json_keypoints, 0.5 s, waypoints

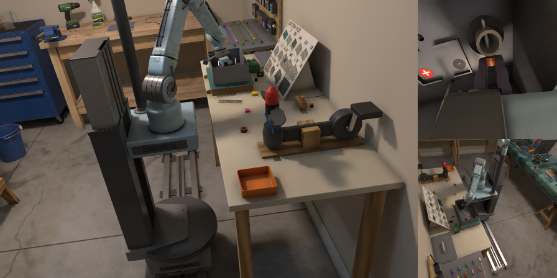R 372 342 907, 18 -20 -96, 1 -98 20, 12. Base. Camera 214 -1300 1539, 1 85 -52, 99 -8 -11
{"arm": {"points": [350.6, 365.2, 1022.4, 371.7, 357.3, 903.4, 372.0, 326.0, 909.9]}, "base": [0.0, 0.0, 0.000]}

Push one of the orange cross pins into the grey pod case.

{"arm": {"points": [351.9, 367.4, 1023.3, 373.0, 366.7, 902.9, 373.5, 320.7, 912.4]}, "base": [0.0, -0.2, 0.000]}
